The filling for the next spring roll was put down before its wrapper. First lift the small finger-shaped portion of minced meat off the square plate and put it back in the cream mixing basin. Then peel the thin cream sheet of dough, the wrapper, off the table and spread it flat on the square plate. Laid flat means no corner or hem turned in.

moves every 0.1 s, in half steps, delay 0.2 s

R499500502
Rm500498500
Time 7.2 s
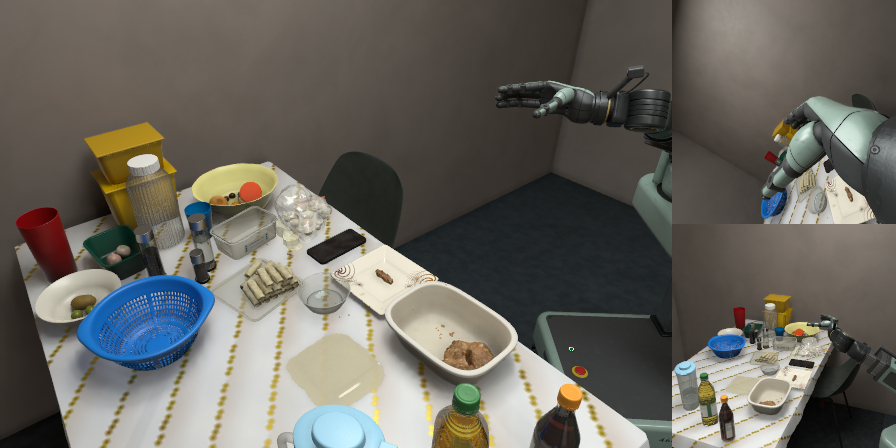C534 R587592490405503470469497595096t515488623i521606624m504606625r487607622e662606492

Ri498500500m500481499r500489501
Ri496500500m500456485r500458494
Ri495500500m502444462r502436467
Ri496500500m502457456r503447447
Rm502480467r502475456
Rr501495477
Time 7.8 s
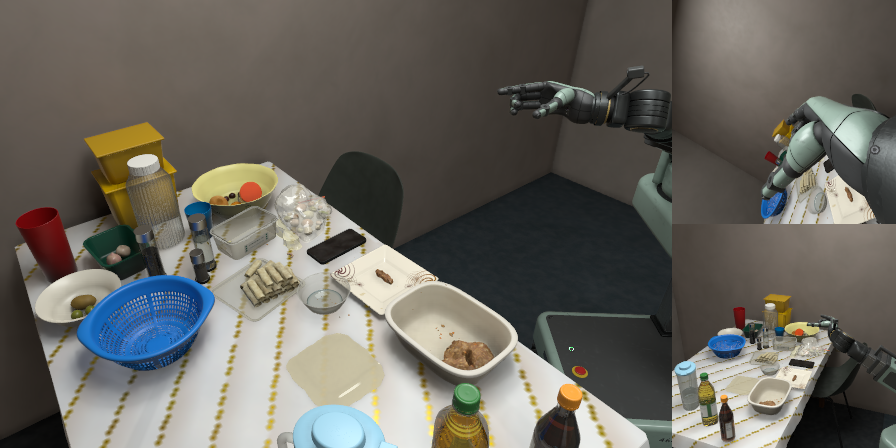C534 R587592490405503470469497595074t515488623i516605624m505548592r489544593e662606492

Rm500498493r500499493
Ri500497501m500500495r500500495
R493506506503500495500t500503501i500492502r500501496
R484518510507500486500t500507501i500488501
R471536515514498474500t500510501i500488500
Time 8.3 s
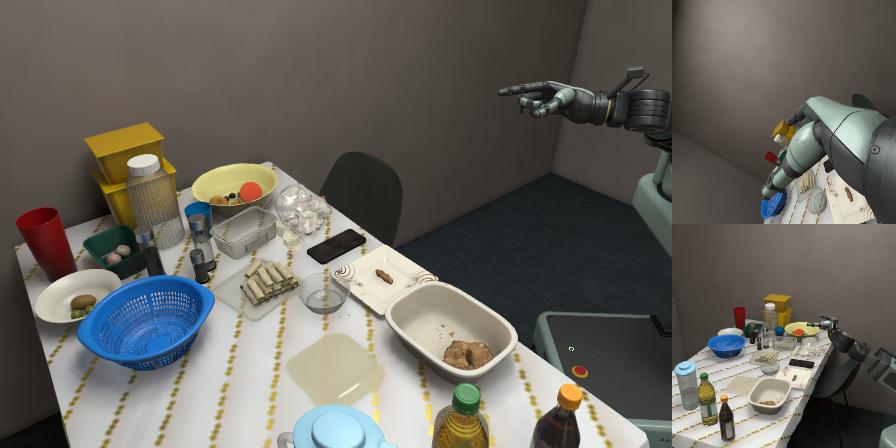C534 R587593490405504470469497595070t515488623i515602625m506543574r490540567e662606492

R458554520520496461500t500511501i500489500
R446572526525492450500t500511500i500490500
R435586531530488441500t500511500i500489500
R428594535532482436500t500511500i500489500
R425598538533478434500t500511500i500489500
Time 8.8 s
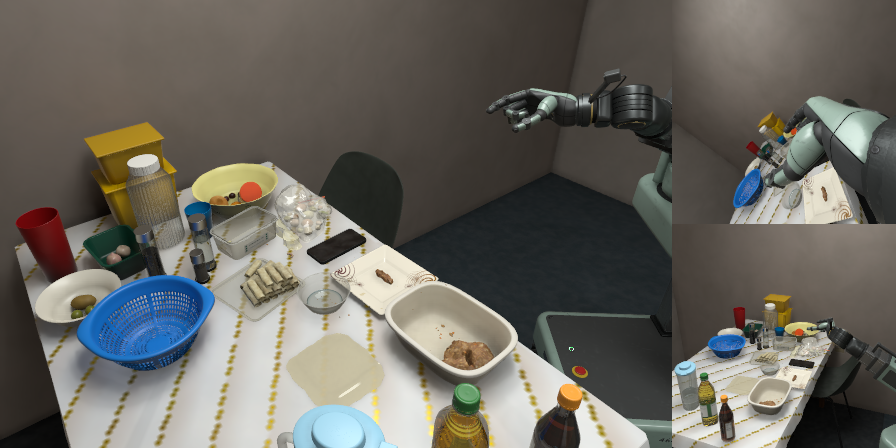C534 R578605494411532469465493593044t515504625i516584625m506543574r490540566e654605495

R423600537530472435500t500511500i500495500
R420602538530466437500t500510500i500495500
R420604538525460437500t500501500i500499500
R420604538522454439500t500506499i500488498m500500499r500500499
R419606537518448442500t500500499i499499500m500500501r501500500
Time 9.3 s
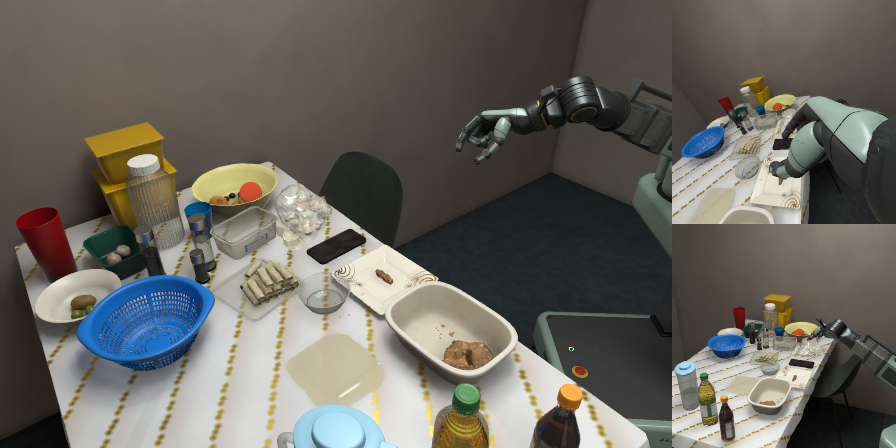C534 R564627500441573466444494583025t515518625i516573625m506543574r490540566e634604504

R418608539514442447500t500504500i500499500m500500501r501500500
R418610539507438452500t500508499i500495499m500501500r500500499
R418612539501434456500t501520496i502481495m500500497r499500497
R420612540495432464500t500501500i500502500m501500500r499500500
R420612540489430471500i499508502m500500501
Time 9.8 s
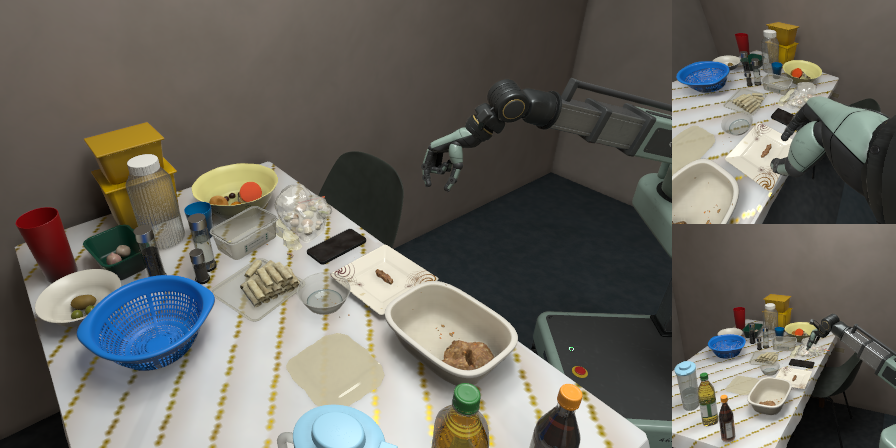C534 R550650507486590458418513555011t515527623i516563624m506544573r490540565e605609519

R420612540483428479500
R420612540480426486500
R421614541474426494500
R424614540470428504500
R427612539466432511500
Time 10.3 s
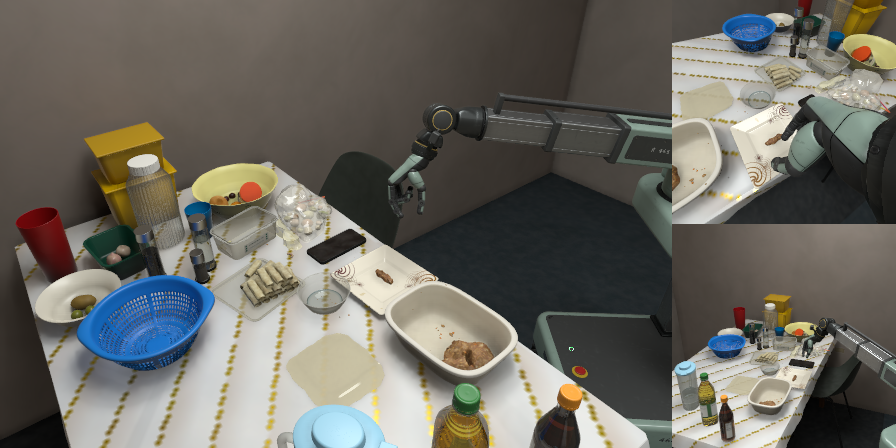C534 R535673515523584452405530508019t515523624i515571626m506544574r490540566e576626539

R428610537463436518500
R434602533462444524500
R442590530463454527500
R455572525470466526500
R467554520477476520500
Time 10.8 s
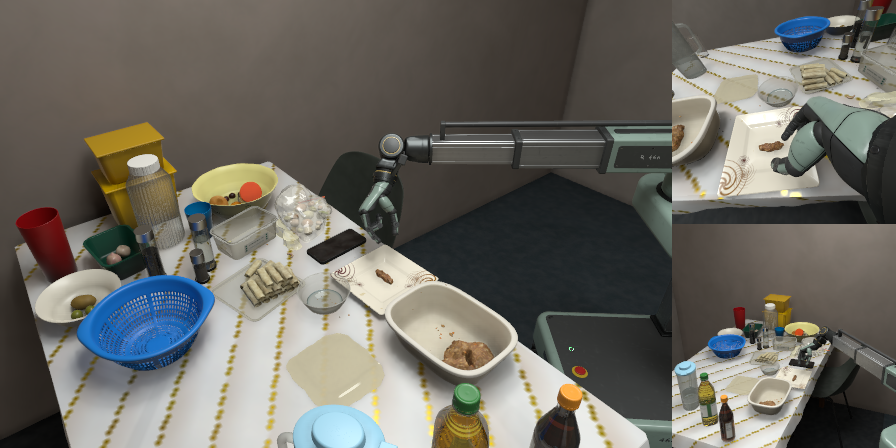C534 R522694521536575445409515461020t515523624i515571626m506544574r490540566e553652559

R478536514484484515500
hold
hold
hold
hold
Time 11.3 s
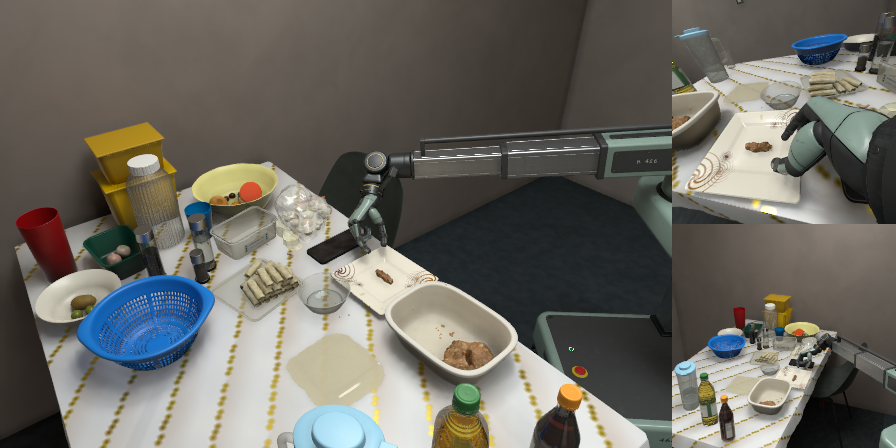C534 R518701524536573441414502450020t515523624i515571626m506544574r490540566e547664565

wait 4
R500496500
hold
hold
hold
R501500498
R506504487
R510510474500502500500
R516514457
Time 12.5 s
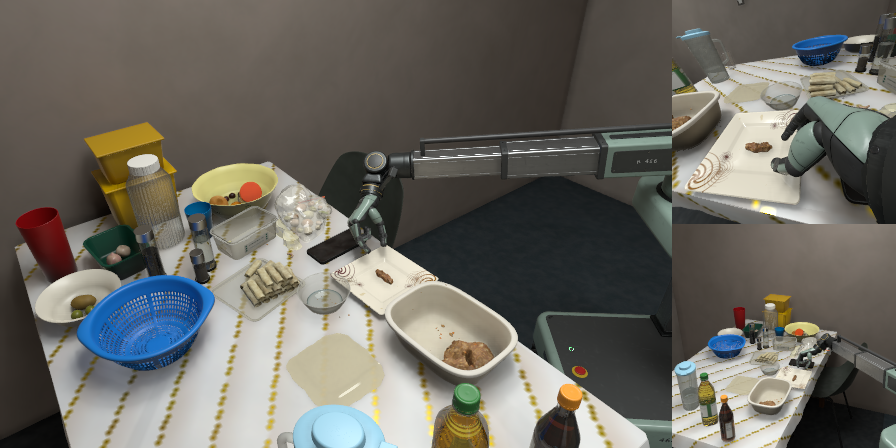C534 R518701524535573441414502450020t515523624i515571626m506544574r490540566e547664565

R520518443502504501500
R521522437
R521526437
R515528445500502500500
R510528460
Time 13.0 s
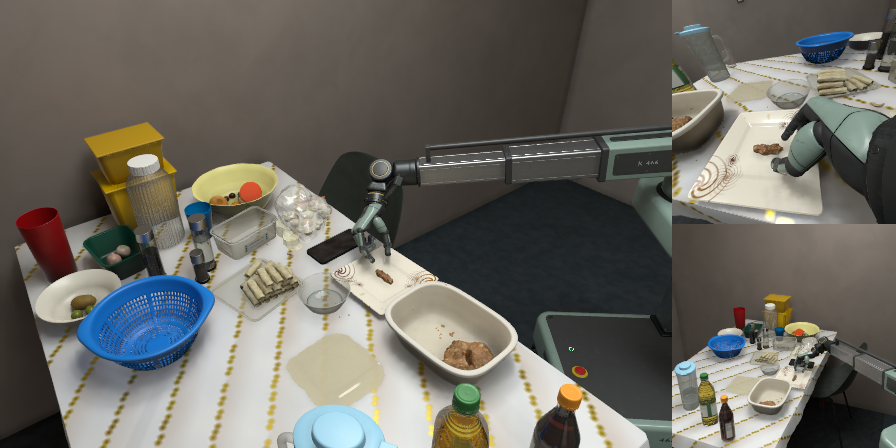C534 R521704514534573441413502451020t515523624i515571626m506544574r490540566e551667555

R504518478
R501510487
R500502496
hold
hold
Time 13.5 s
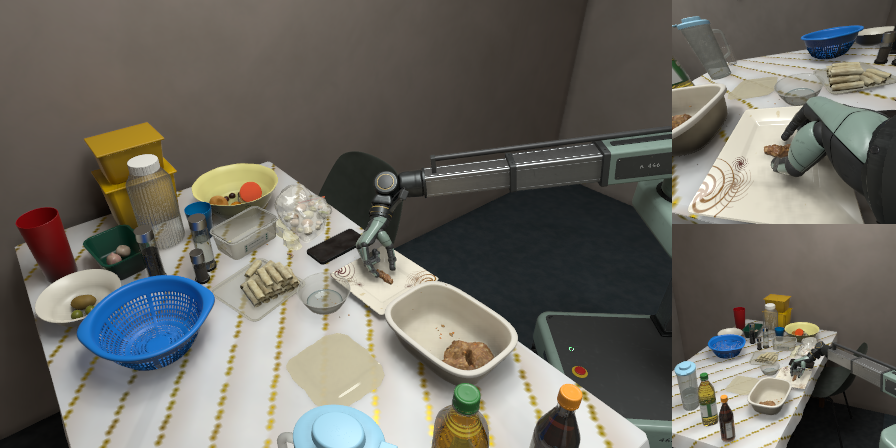C534 R522709507534573441412502452020t515523624i515571626m506544574r490540566e553670551

hold
R500502500
R499506497
R498510495
R499510493
R499510493
R499510493
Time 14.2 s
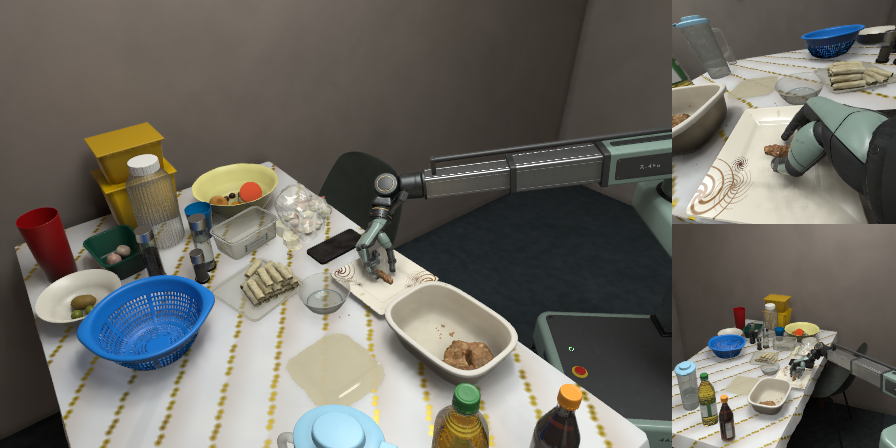C534 R522710507534573441412502452020t515523624i515571626m506544574r490540566e552671550

R498512495
R499498502
R501498503
Ri499502500
Ri499502500
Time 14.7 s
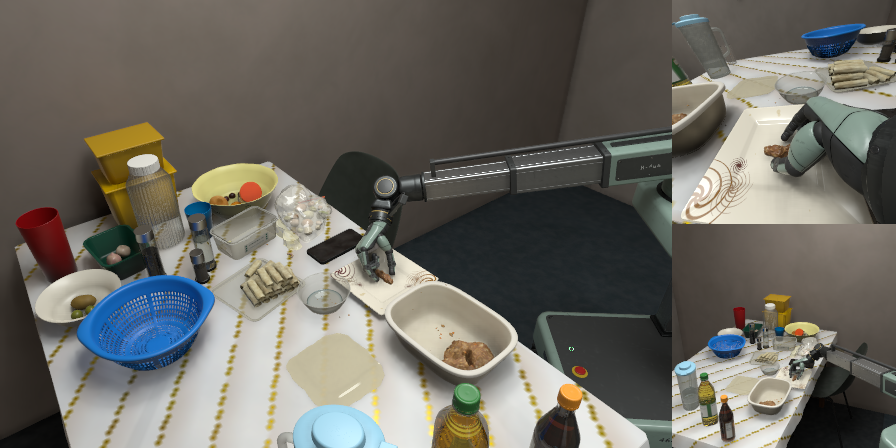C534 R522711506534573441412501452019t515523624i516570625m506544574r490540566e552672549

Ri499502500
hold
Rt500501500i500499500
R501500503t500504500i500495500
hold
Rt500504500i500495500
Rt500503500i500494500
Rt499503500
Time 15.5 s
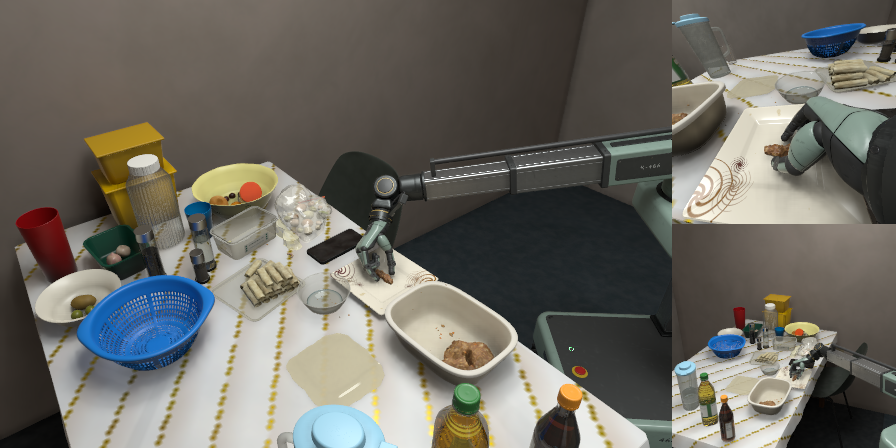C534 R522711506534573441412502452015t515526624i515568626m506544574r490540566e552672550

Rt499503501i500494500
Rt499503501i500494500
Rt500504500i500494500
Rt500506500i501493500
Rt500507499i501493499
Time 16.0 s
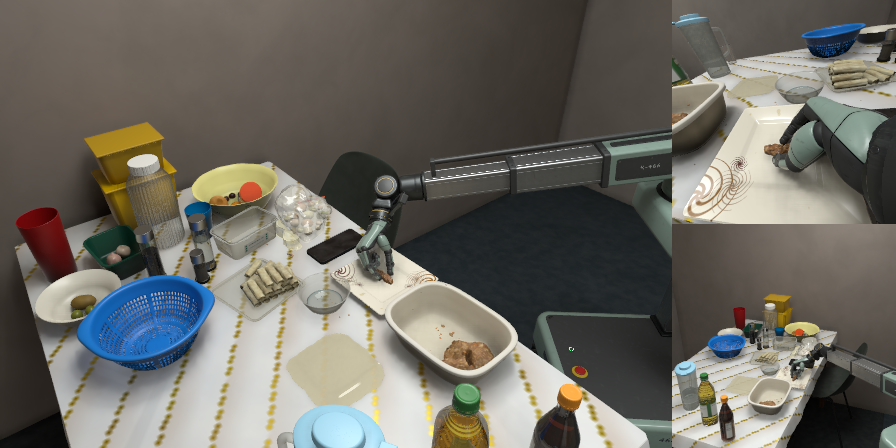C534 R522711506534573441412502452007t515530625i515560626m506544574r490540566e552672550

Ri501493499
Rt500507500i501493499
hold
Rt499507499i501493498
Rt499509499i501493498
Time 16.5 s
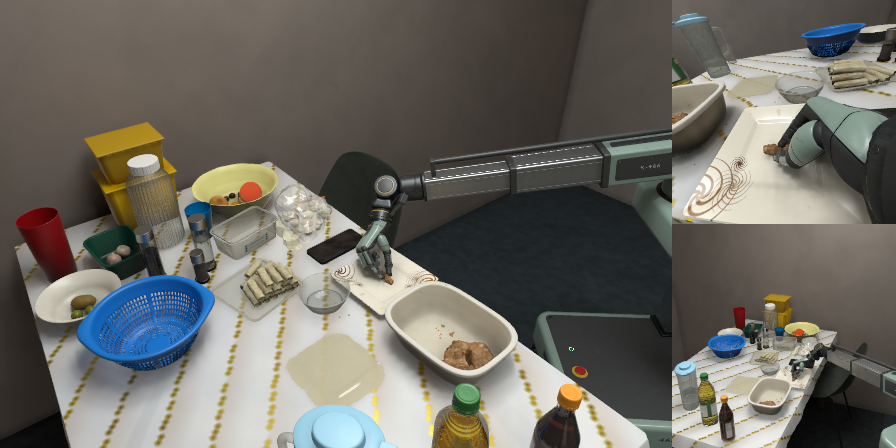C534 R522711506534573441412502452000t516535625i516554626m506544574r490540566e552672550

Rt499510498i500497499
Rt500509497i501495498
Rt500513496i502490497m500500497r500500497
hold
Rt500514496i502491497m500500497
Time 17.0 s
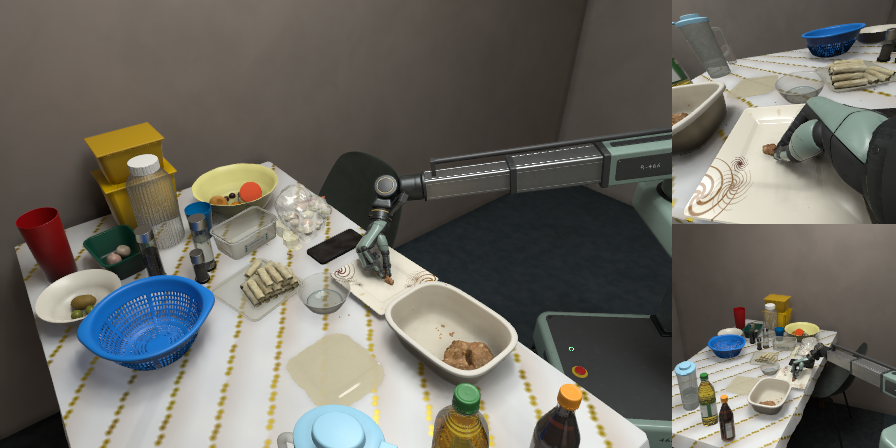C534 R522711506534573441412502452000t516537626i517551625m506544574r490540566e552672550

Rm500500497r500500497
Rt500512497i501491497m500500497
Rt499510497i500493497m500500497r500500497
Rm500500498r500501498
Rr500501499
Rt500512497i501493498
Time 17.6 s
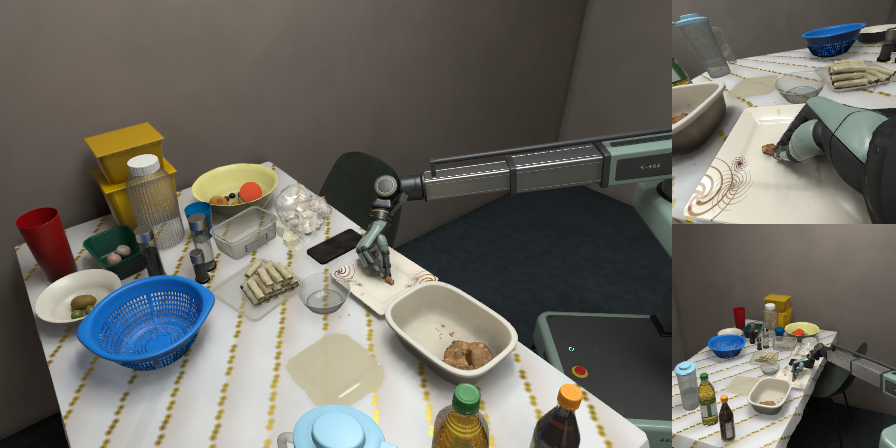C534 R522711506534573441412502452000t516537626i517551625m506544568r490541559e552672550

R500494500t500513496i501492497
R500484500t500514496i501491497m500500499
R502468496t500512497r500501499
R503452493t500510497i501491497r500501500
R506444487
R508446482m500500501r500500501
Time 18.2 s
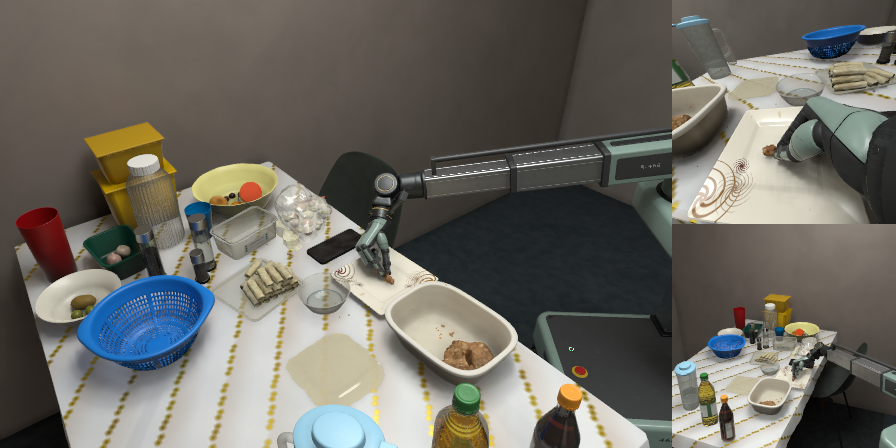C534 R522707506534573441412502452000t515538626i516552626m506544567r490542559e553668549

R510458483
hold
R503488493
hold
hold
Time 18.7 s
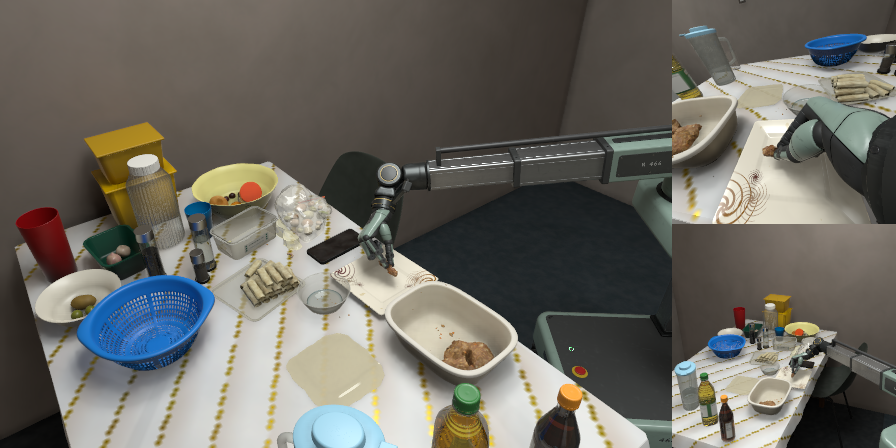C534 R524700503534573441412502452000t516538626i517552626m506544567r490542560e554662547

R500498500
R503496499500502500500
R507488490502510501500
R514478475505520503500
R521466459509530504500
R528458449513538506500
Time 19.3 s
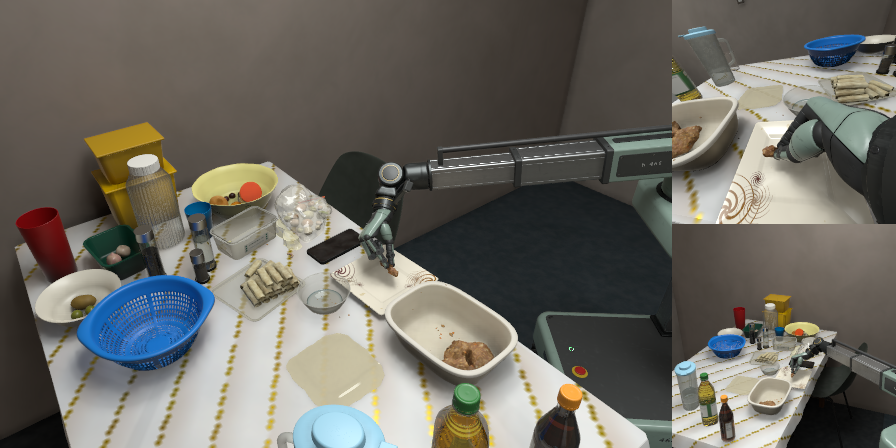C534 R524698501531574440410502456000t516538626i517552626m506544568r490542560e557660545

R532454442514542507500
R531454437515546505500
R532458436515546505500
R532462436515548505500
R533464434516546503500
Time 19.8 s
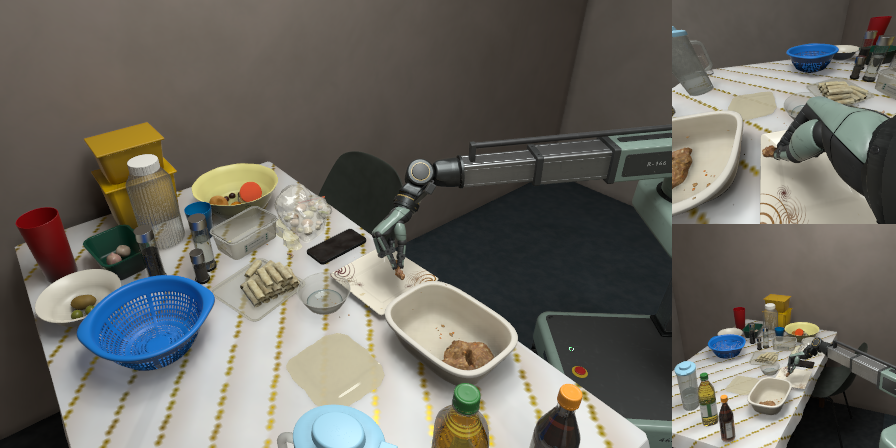C534 R529691490512580442402502483000t516537626i517552626m506544568r490542560e575650528

R533468434515546500500
R531470433515546500500
R531476433515548500500
R531480433516548499500
R529482432516548499500t500512496i502491497
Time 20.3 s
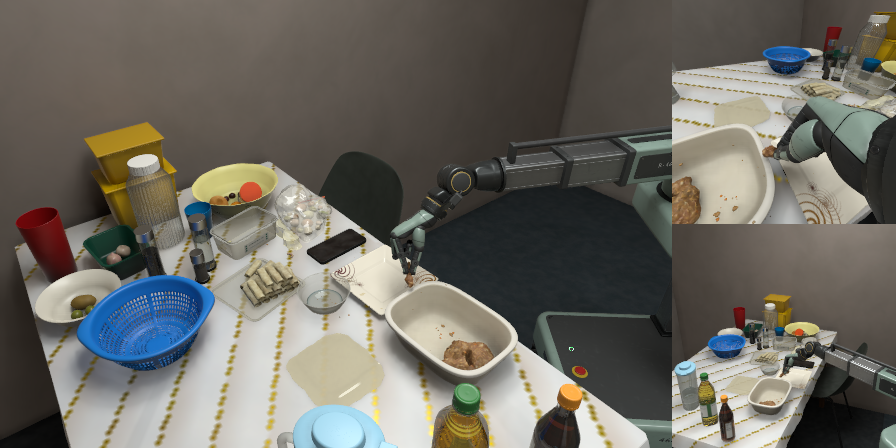C534 R535685477494587450401502515000t516537626i517551626m506544568r490542560e590643506

R529486432515546496500t500513496i502490497m500500499r500500499
R529492434515546496500t500514496m500500498
R529502434516548494500r500500498
R529512434514548493500m500501498
R526534435514548493500i501489496
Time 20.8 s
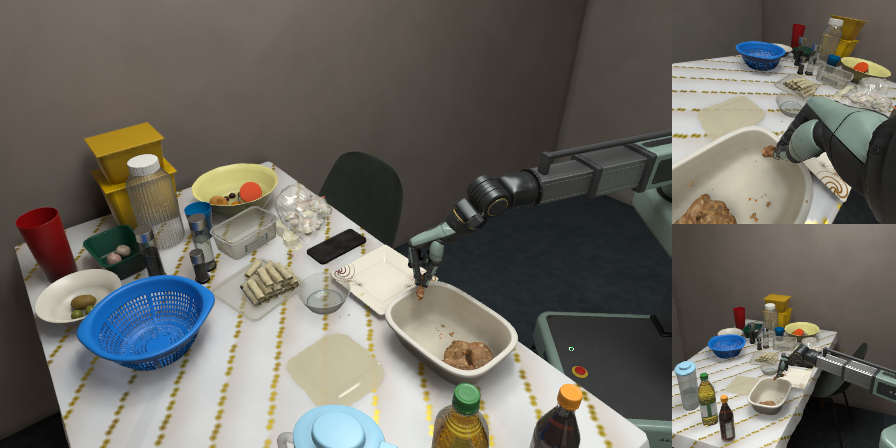C534 R540683464483592464411501545000t517538626i517552626m506544566r490542559e598639482

R526560439512544493500
R519584454510534493500t499512496i501490496
R512598470506522496500t499510497i501492497m500499501
R506594487m500499502r500500501
R503582495r500500502
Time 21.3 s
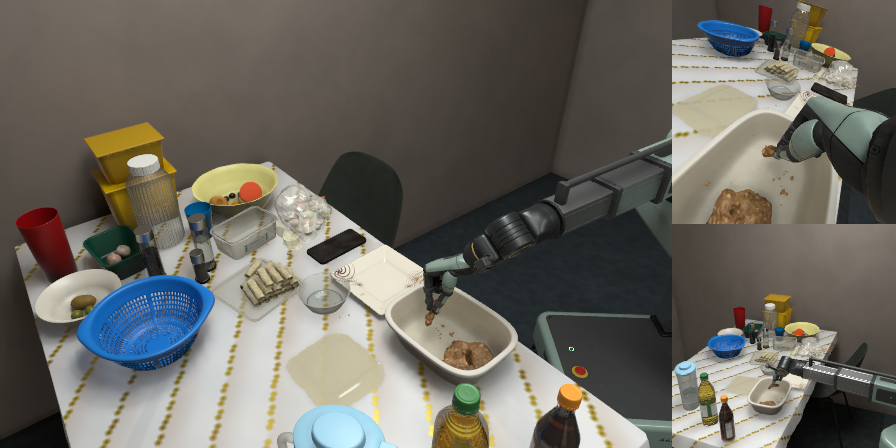C534 R545695453479595477427500568000t516539626i516553626m506545565r490542558e600648461

R502564501m500500502
R499548502
R499528502
hold
hold
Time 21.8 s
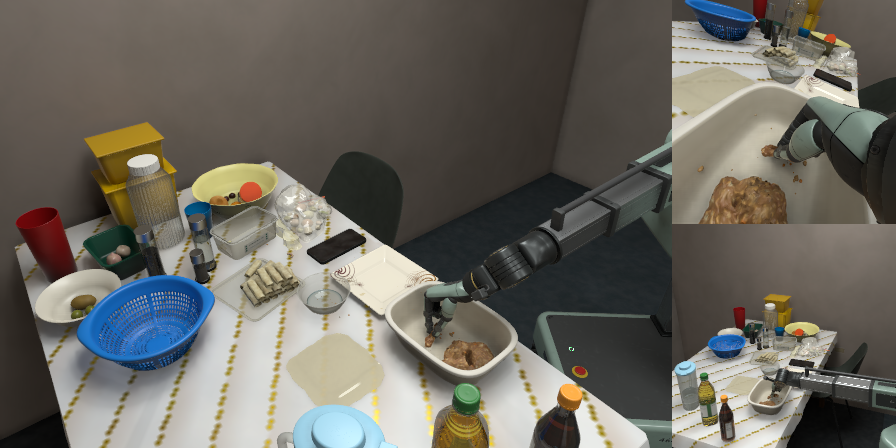C534 R545708452478595478428500569000t516539626i516553626m506544568r490542560e600659460

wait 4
R498498504
hold
hold
hold
Rr500499501
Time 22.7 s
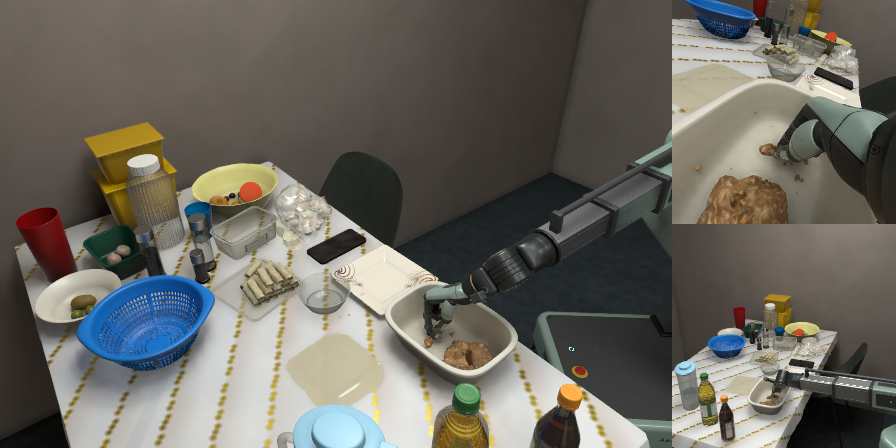C534 R545709452479595477428500569000t516539626i516553626m506544568r490542560e600659460

Rt499505498i501496499m500500502r500499502
Rt499497499i500505500m500499505r500499504
Rt499491499i499511500m500500506r500499505
Rt499491499i498512499m500500505
hold
Ri499504500
Ri500501500
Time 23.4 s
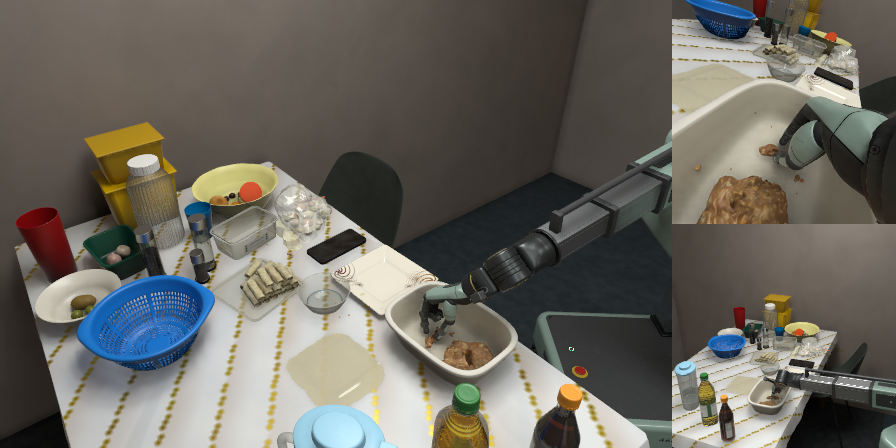C534 R545709452479595477428500569008t515530625i515563625m506544574r490540566e600659460

R501496503
R499484502
R499466502
R499442502
R498422499501498498500
R490406493504494497500
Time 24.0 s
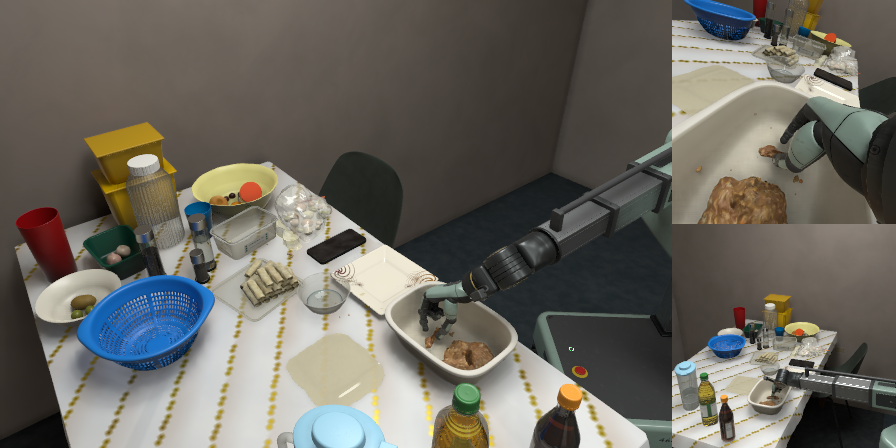C534 R545706452479595477428500569010t515529624i515564625m506544575r490540566e600656460

R482400487504490495500
R475410482506486496500
R475428482506486496500
R482456487
hold
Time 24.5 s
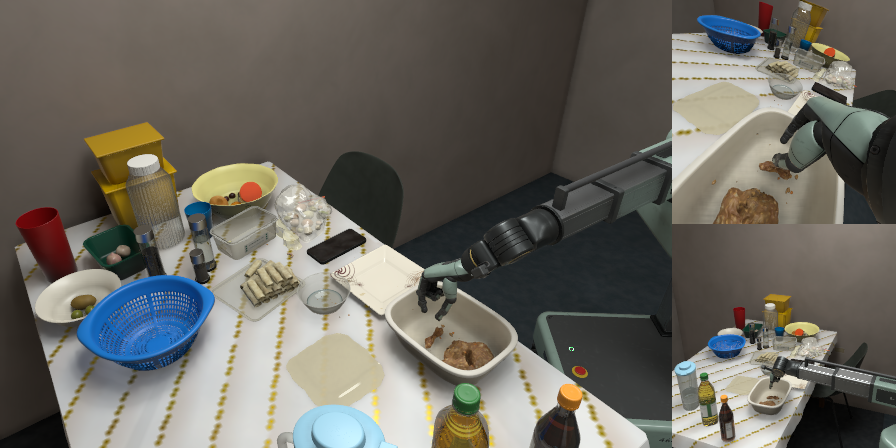C534 R542689450482596479424500565010t515529624i515564625m506544575r490540566e596640458

hold
R499496502
hold
hold
Rt500499500i500502501
Rt500490502i500513503m499501510
